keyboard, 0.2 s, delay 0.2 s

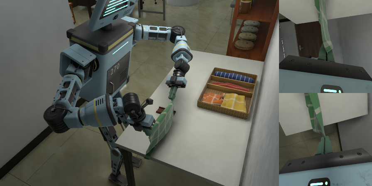R -12 781 731, 29 95 11, 85 -20 -49, 2. L 125 802 1017, -39 46 -80, 76 -32 -56, 2. Base. Camera 1825, -4 60 80, 100 7 0

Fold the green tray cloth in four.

R> d15 f14 s8 j1 x2 L> d15 f15 s8 x2
